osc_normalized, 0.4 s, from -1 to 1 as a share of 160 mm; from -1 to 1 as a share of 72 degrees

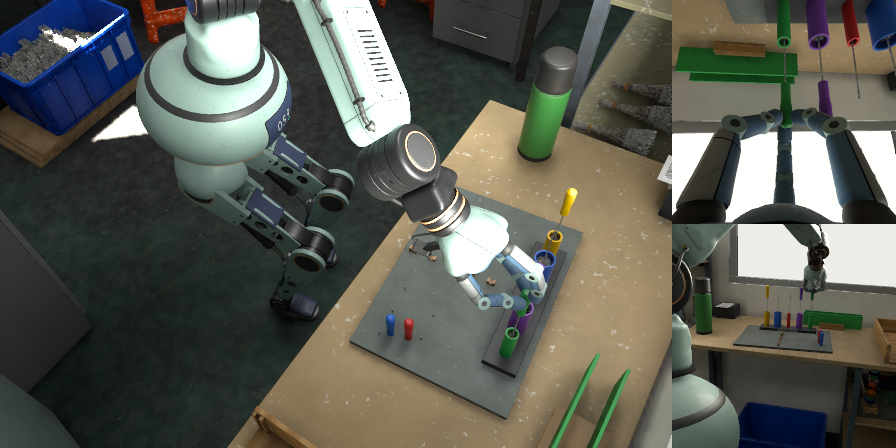R 572 -461 201, 70 -15 -69, 53 76 37, 10, tips 0 -10 145, 10 11 147, -12 8 146. Base. Camera 498 -890 905, -23 55 -80, 96 28 -8

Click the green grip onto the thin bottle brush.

[0.012, -0.001, -0.025, 0.000, 0.000, 0.000, 0.79, 0.000, 0.000, 0.000, 0.000, 0.000, 0.000, 0.000, 0.000, 0.000, 0.000, 0.000, 0.000]
